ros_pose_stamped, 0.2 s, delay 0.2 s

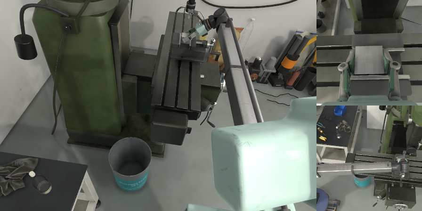R 1055 283 1123, -1 77 -64, 100 1 0, 49. Base. Camera -84 352 1778, 66 2 -75, 12 -99 8
pose: {position: {x: 1.0547, y: 0.2828, z: 1.1232}, orientation: {x: -0.638, y: -0.643, z: -0.298, w: 0.300}}
gripper: {position: 0.0494}
base: {forward: 0.0000, left: 0.0000, turn_left: 0.000}

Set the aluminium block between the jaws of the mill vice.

pose: {position: {x: 1.0546, y: 0.2830, z: 1.1109}, orientation: {x: -0.638, y: -0.643, z: -0.299, w: 0.300}}
gripper: {position: 0.0390}
